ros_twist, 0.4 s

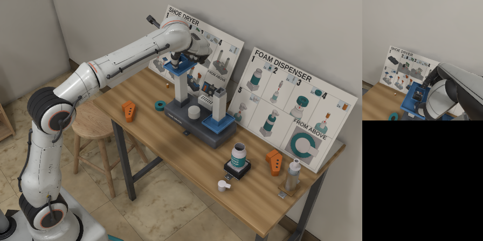R 722 40 1069, 0 36 -93, 100 -1 0, 24, tips 21 35 176, 22 97 178, 9 63 89, -15 60 80, -31 60 72. Base. Camera -96 -792 1966, 48 50 -72, 70 -72 -3

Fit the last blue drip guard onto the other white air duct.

twist: {linear: {x: -0.001, y: 0.000, z: -0.025}, angular: {x: 0.00, y: 0.00, z: 0.00}}
gripper: {position: 0.008}
thumb: {thumb_x: 0.000, thumb_y: 0.000, thumb_z: 0.000}
index: {index_x: 0.000, index_y: 0.000, index_z: 0.000}
middle: {middle_x: 0.000, middle_y: 0.000, middle_z: 0.000}
ring: {ring_x: 0.000, ring_y: 0.000, ring_z: 0.000}
little: {little_x: 0.000, little_y: 0.000, little_z: 0.000}
cmd_vel: {linear: {x: 0.000, y: 0.000}, angular: {z: 0.000}}
